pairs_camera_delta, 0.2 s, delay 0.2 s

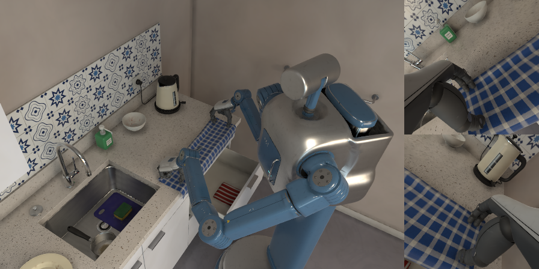R 125 -80 2258, 0 75 66, -86 -34 38, 76, tips 21 17 177, 33 113 178, 9 115 178, -14 57 94, -30 55 85. L -159 238 1899, 0 75 66, 86 34 -38, 76, tips 21 -17 177, 34 -113 178, 9 -114 177, -14 -57 94, -31 -56 84. Camera 2432, 5 -73 -68

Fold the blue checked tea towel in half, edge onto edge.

R: position x=-41 y=-16 z=+19 rotation rx=-0.2 ry=+0.3 rz=-0.3 grip=+2 thumb thumb_x=+0 thumb_y=+1 thumb_z=+0 index index_x=+1 index_y=+5 index_z=+0 middle middle_x=+0 middle_y=+2 middle_z=+1 ring ring_x=+0 ring_y=+0 ring_z=-1 little little_x=+1 little_y=+0 little_z=+0 | L: position x=-45 y=-17 z=+20 rotation rx=-0.3 ry=+0.0 rz=-0.2 grip=+3 thumb thumb_x=+0 thumb_y=-1 thumb_z=+0 index index_x=+0 index_y=-5 index_z=+1 middle middle_x=+0 middle_y=-2 middle_z=+1 ring ring_x=+0 ring_y=+0 ring_z=-1 little little_x=+0 little_y=+0 little_z=+0
